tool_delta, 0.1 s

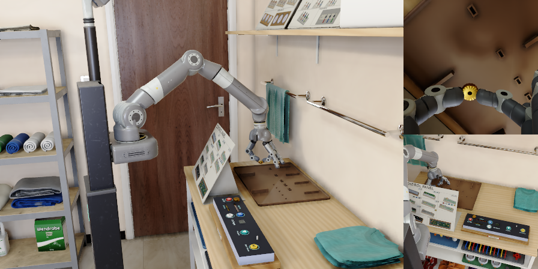R 277 649 1890, 3 100 -2, 86 -4 -52, 16, tips 0 -22 158, 30 102 174, 0 17 160, -30 97 175. Base. Camera 738, -1 26 97, 100 4 0

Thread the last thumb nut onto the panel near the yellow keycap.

R448534493501500477485t500507496i500506495m500489494r500498501 B500500500
